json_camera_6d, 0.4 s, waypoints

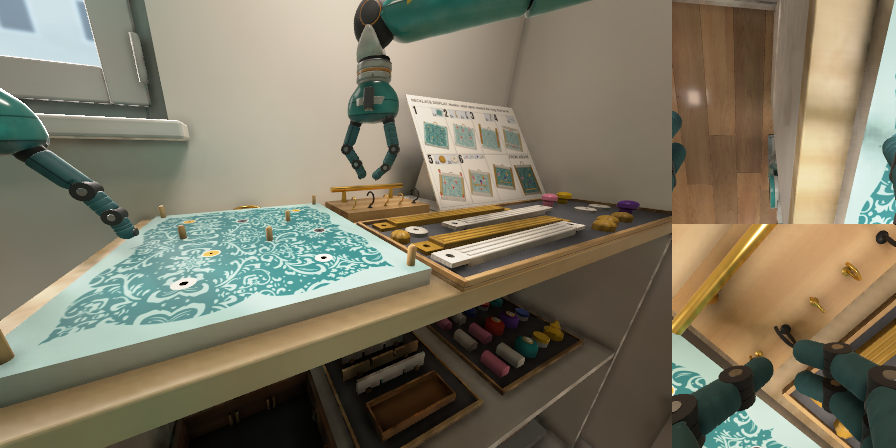R 66 -103 434, 0 96 30, 95 9 -31, 13, tips 0 -16 145, 12 14 146, -12 14 146. L -316 19 235, 8 94 33, 91 -21 36, 126, tips 0 75 145, 12 -74 147, -12 -74 147. Base. Head -23 17. Camera 924, 0 -96 -30
{"right": {"position": [0.066, -0.103, 0.434], "rotation": [0.319, -0.282, 0.905, 0.948, 0.091, -0.306], "gripper": 0.013, "thumb": [0.000, -0.016, 0.145], "index": [0.012, 0.014, 0.146], "middle": [-0.012, 0.014, 0.146]}, "left": {"position": [-0.316, 0.019, 0.235], "rotation": [-0.409, -0.273, 0.871, 0.909, -0.207, 0.362], "gripper": 0.126, "thumb": [0.000, 0.075, 0.145], "index": [0.012, -0.074, 0.147], "middle": [-0.012, -0.074, 0.147]}, "base": [0.000, 0.000, 0.000], "head": [-0.399, 0.299]}

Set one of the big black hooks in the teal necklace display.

{"right": {"position": [0.068, -0.099, 0.439], "rotation": [0.367, -0.277, 0.888, 0.930, 0.106, -0.352], "gripper": 0.013, "thumb": [0.000, -0.016, 0.145], "index": [0.012, 0.015, 0.146], "middle": [-0.012, 0.015, 0.146]}, "left": {"position": [-0.316, 0.019, 0.235], "rotation": [-0.409, -0.273, 0.871, 0.909, -0.207, 0.362], "gripper": 0.126, "thumb": [0.000, 0.075, 0.145], "index": [0.012, -0.074, 0.147], "middle": [-0.012, -0.074, 0.147]}, "base": [0.000, 0.000, 0.000], "head": [-0.396, 0.300]}
